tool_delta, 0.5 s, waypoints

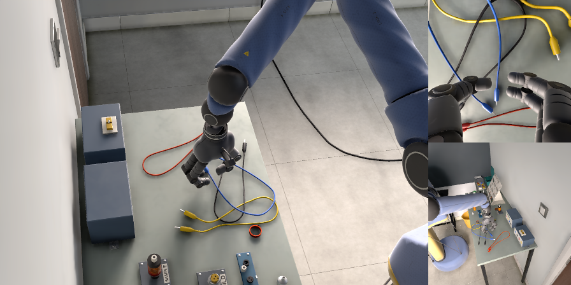R 68 1222 880, 0 100 -1, -88 0 -48, 28, tips 0 -26 159, 15 24 160, -15 24 160. Base. Camera 1248, 5 77 63, 100 -6 0

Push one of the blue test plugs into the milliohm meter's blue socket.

R494499504500500500492t500504500i500496499m500496499 B500500500
